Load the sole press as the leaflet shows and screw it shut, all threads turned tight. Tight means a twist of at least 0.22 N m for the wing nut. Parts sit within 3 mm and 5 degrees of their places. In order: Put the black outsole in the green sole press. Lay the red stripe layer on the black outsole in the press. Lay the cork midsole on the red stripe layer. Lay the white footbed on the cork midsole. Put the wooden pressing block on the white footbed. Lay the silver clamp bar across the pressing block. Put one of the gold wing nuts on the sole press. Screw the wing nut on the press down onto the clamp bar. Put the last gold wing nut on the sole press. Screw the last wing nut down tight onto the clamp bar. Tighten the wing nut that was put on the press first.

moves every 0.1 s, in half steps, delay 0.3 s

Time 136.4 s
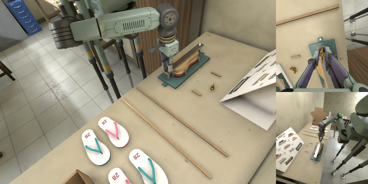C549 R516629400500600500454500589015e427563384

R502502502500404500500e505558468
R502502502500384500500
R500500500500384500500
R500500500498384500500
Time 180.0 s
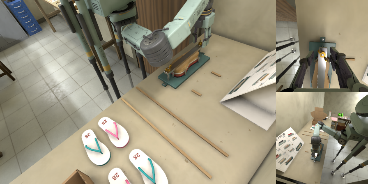C549 R562629442500600500577500437049e503583374

R500498498498386500500e498494500
R500500500498386500500e500496500
R500500500500384500500e496492500
R500500500500386500500e500502500
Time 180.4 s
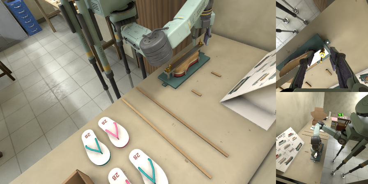C549 R562629442500600500598500518049e504584374

R500500498498386500500e500500500
R500500500500384500500e498496500
R502500500500386500500
R502500500500388500500
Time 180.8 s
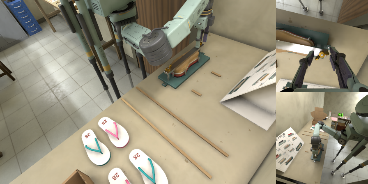C549 R562629442500600500551500586049e503583374

R502500500500386500500
R500500500498394500460
R500500500498434500500
R500502500500474500500
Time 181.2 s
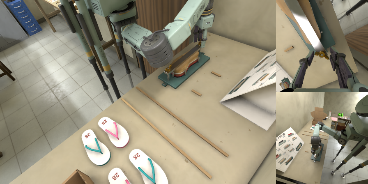C549 R562629442500600500467500595049e505586374

hold
R500500500
hold
hold
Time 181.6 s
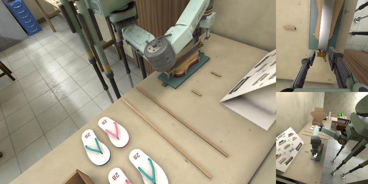C549 R562629442500600500425500566037e506591374

hold
hold
hold
hold
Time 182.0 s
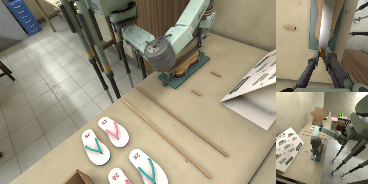C549 R562629442500600500425500566016e506591374

hold
R498500500500548500500
R498500500500596500500
R498500500500612500500
R498500500500614500500
R498500500502614500500e482456502
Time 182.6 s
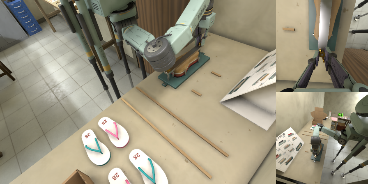C549 R562629442500600500435500576015e506589374

R498500500502616500500
R498500502502614500500
R498500502502614500500
R498500502502616500500
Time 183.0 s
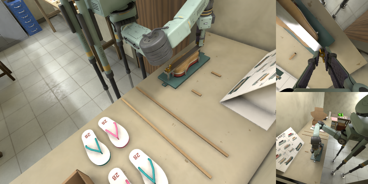C549 R562629441500600500515500599015e503581374

R498500502502614500500e494482504
R498500502502616500500e498490504
R498500502502612500500e502504500
R498500504502616500500e498498500
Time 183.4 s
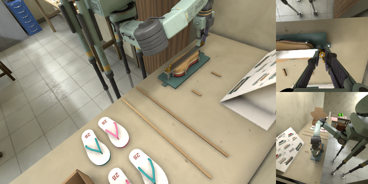C549 R562630441500600500585500553015e500572376

R500500504502616500500e502506498
R500500502502616500500e498498500
R500500502502616500500e502508498
R500500502502616500500e500498502
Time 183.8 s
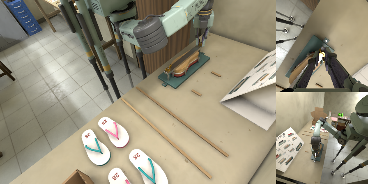C549 R562630442500600499596500470015e500570376

R500500502502614500500e502504500
R500500502500614500500e500496502
R500500502500614500500e502502500
R500500502500618500500e498496500
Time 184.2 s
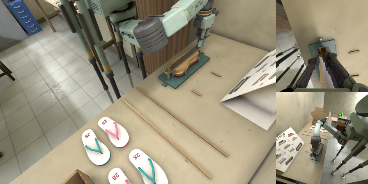C549 R562630442500600500539500408015e500571376

R500500502502616500500e502506498
R500500500502616500500e498498500
R500500500500614500500e500504498
R500500500500614500500e500498502
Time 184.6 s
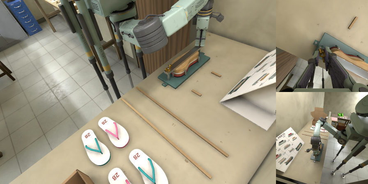C549 R562630442500600500456500410015e500570376

R500500500500616500500
R500500500502616500500e494488502
R500500500502606500500e498498500
R500500500500566500500
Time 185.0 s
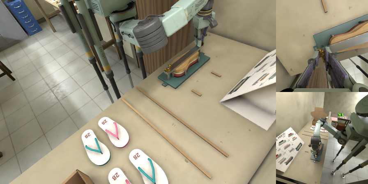C549 R562630442500600500403500475015e500570376

hold
hold
hold
R500500500500452500533
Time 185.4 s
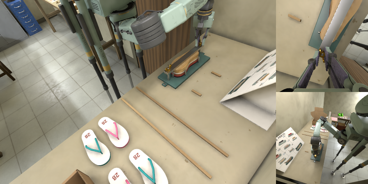C549 R562630442500600500411500545015e499567377

R500500500500404500500e514546488
R500500500500388500500
R500500502500384500500
R500500502498384500500
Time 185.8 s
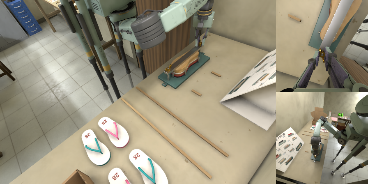C549 R562630442500600500406500533016e499568377

R500500502498384500500e518544496
R500500500500386500500
R500500500500386500500e504510500
R500500500498386500500
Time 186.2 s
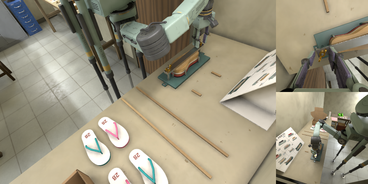C549 R562630442500600500413500451046e502578375

R498500500498384500500e504508500
R500502500500386500500e498496500
R500500500500388500500
R498498500500386500500e496492500
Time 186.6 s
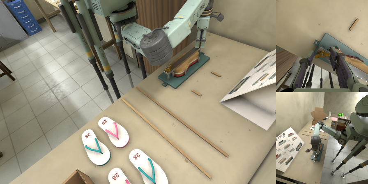C549 R562630442500600500481500402048e504583374

R500500500500384500500
R500500500500386498500e496494500
R500500500500386500500e496496498
R498500498498386500500
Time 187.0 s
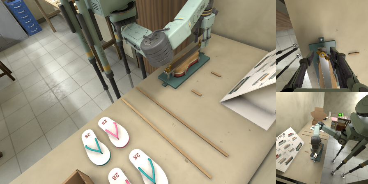C549 R562630442500600500562500421048e504583374

R500500500498384500500e500498500
R500500500500384500500
R500500500500386500500e496492500
R502500500500386500500e498494500
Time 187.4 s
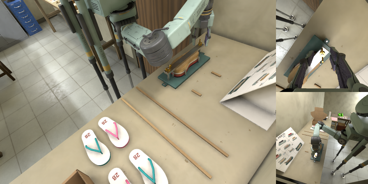C549 R562630442500600500600500496048e504584374

R500500498498386500500e498494500
R500500498500386500500e498498500
R500500500500384500500
R500500500500386500500e500500500
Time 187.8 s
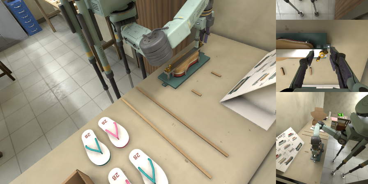C549 R562630442500600500567500574048e504583374

R502500500498386500500e500500498
R502500500498386498500
R502500502500394500460
R500500500500434500500e512536500
